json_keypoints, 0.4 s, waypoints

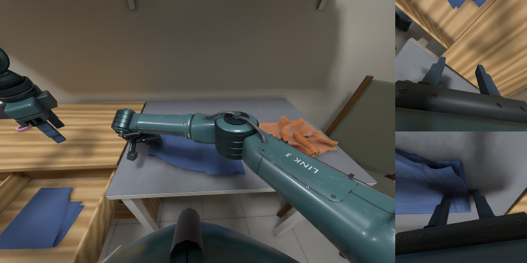R 538 159 191, 49 -11 -86, 0 99 -12, 45. L 443 389 342, 10 0 -99, 84 54 9, 60. Base. Head -3 41. Camera 113 -5 611, 75 -4 -66, -5 -100 0
{"right": {"points": [478.9, 172.0, 294.6, 537.7, 126.6, 194.8, 537.8, 191.6, 186.8]}, "left": {"points": [430.4, 389.0, 460.9, 476.3, 410.8, 345.1, 409.5, 367.8, 338.1]}, "base": [0.0, 0.0, 0.000], "head": [-0.052, 0.722]}

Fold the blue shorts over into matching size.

{"right": {"points": [476.9, 168.7, 291.1, 536.9, 128.4, 192.0, 537.0, 179.0, 184.7]}, "left": {"points": [430.9, 389.3, 460.7, 476.7, 411.0, 344.8, 409.9, 368.1, 337.8]}, "base": [-0.2, 0.0, 0.000]}
